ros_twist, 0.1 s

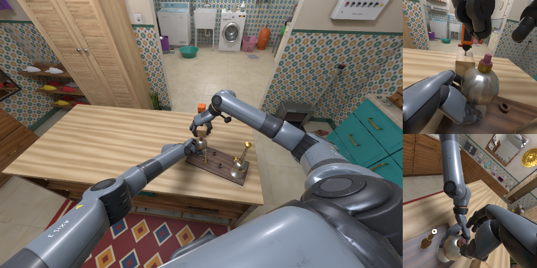R 570 -206 186, -1 0 -100, 29 96 0, 39, tips 17 19 124, 26 75 125, 6 75 125, -13 41 66. L 582 -199 27, -25 -64 -73, -95 29 7, 24, tips 21 -18 124, 26 -74 124, 6 -44 69, -13 -42 61. Base. Camera 119 -26 738, 61 -24 -75, -37 -93 0

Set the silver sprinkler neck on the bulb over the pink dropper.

right_twist: {linear: {x: -0.058, y: 0.005, z: 0.041}, angular: {x: -0.02, y: 0.00, z: -1.27}}
right_gripper: {position: 0.044}
right_thumb: {thumb_x: 0.000, thumb_y: 0.000, thumb_z: 0.000}
right_index: {index_x: 0.000, index_y: 0.000, index_z: 0.000}
right_middle: {middle_x: 0.000, middle_y: 0.000, middle_z: 0.000}
right_ring: {ring_x: 0.000, ring_y: 0.000, ring_z: 0.000}
left_twist: {linear: {x: 0.000, y: 0.000, z: 0.000}, angular: {x: 0.00, y: 0.00, z: 0.00}}
left_gripper: {position: 0.009}
left_thumb: {thumb_x: 0.000, thumb_y: 0.000, thumb_z: 0.000}
left_index: {index_x: 0.000, index_y: 0.000, index_z: 0.000}
left_middle: {middle_x: 0.000, middle_y: 0.000, middle_z: 0.000}
left_ring: {ring_x: 0.000, ring_y: 0.000, ring_z: 0.000}
cmd_vel: {linear: {x: 0.000, y: 0.000}, angular: {z: 0.00}}
